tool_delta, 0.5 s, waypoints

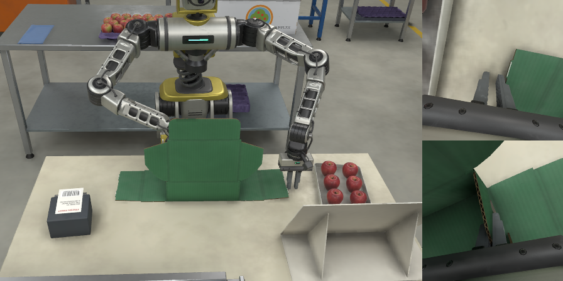R -110 1045 1226, -5 92 -38, -99 0 13, 3. L 320 1048 1253, 1 99 -10, -100 0 -5, 14. Base. Camera 1062, 2 57 82, 100 -3 0

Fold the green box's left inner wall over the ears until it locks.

R492502512500502499497 L501519483500500500500 B500500500
